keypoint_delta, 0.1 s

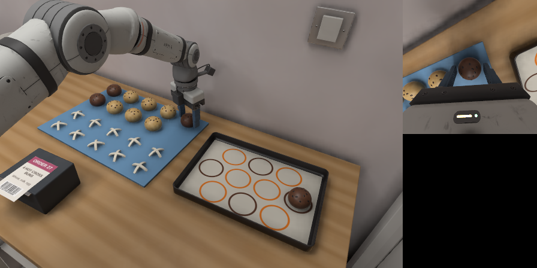R -21 526 732, 7 100 4, 64 -1 -77, 64. Base. Camera 558, 2 63 78, 100 -4 0

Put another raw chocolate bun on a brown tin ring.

R500507500503501497497501504 B500500500
